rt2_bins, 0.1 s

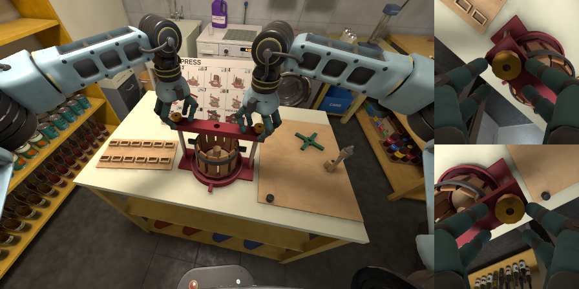R 466 -139 1080, -1 -2 -100, -72 -70 2, 41, tips 18 -28 131, 19 29 131, -19 28 131, -19 -28 131. L 530 83 1081, -1 0 -100, 56 -83 0, 41, tips 18 28 131, 19 -29 131, -19 -28 131, -19 27 131. Base. Head -4 50. Camera 132 -6 1421, 64 -5 -77, -7 -100 0

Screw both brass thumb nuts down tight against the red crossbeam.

0 127 125 128 129 128 172 162 128 128 128 128 128 128 128 128 128 128 128 128 131 127 128 128 127 173 163 128 128 128 128 128 128 128 128 128 128 128 128 128 128 128 128 128
